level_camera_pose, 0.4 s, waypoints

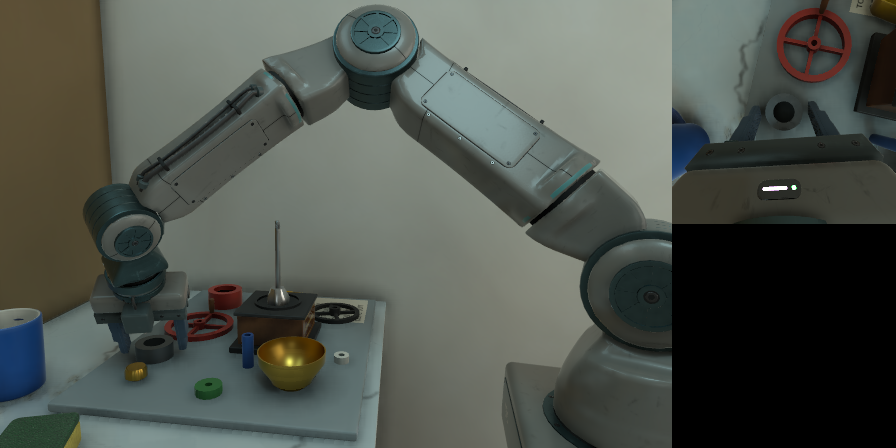R -259 280 616, -9 86 50, 98 0 18, 68. Camera 316, 0 17 99, 100 -1 0
R435570404491586550598500518068

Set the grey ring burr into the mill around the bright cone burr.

R435570404491586549598500518028
